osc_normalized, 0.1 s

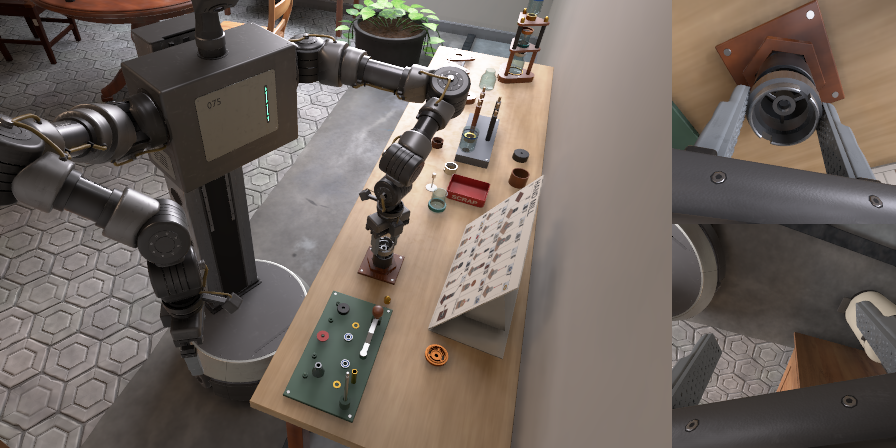R 459 -357 960, 0 0 -100, 83 -56 0, 110. L 447 211 809, 0 0 -100, 18 98 0, 55. Base. Camera 973 -516 1764, -50 51 -70, 69 72 3

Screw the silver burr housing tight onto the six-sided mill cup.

[0.000, 0.000, 0.000, 0.000, 0.000, 0.000, -1.00, 0.002, 0.001, -0.017, 0.000, 0.000, 0.000, 0.15, 0.000, 0.000, 0.000]
